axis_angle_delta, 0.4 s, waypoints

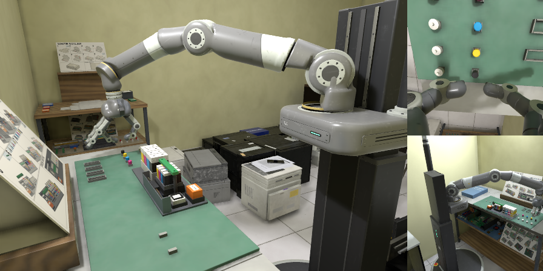R 626 -490 72, -4 -1 -100, 99 14 -4, 24, tips 0 -25 158, 30 125 157, 0 22 160, -30 125 157. Camera 650 628 394, -31 -91 -28, -94 33 -3

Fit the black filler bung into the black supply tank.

position: 0.1 -0.4 -1.2; rotation: 0.33 -0.94 0.11 0.6; gripper: 2.4; thumb: 0.0 0.0 0.0; index: 0.0 -0.1 0.1; middle: 0.0 0.0 0.0; ring: 0.0 0.1 0.0
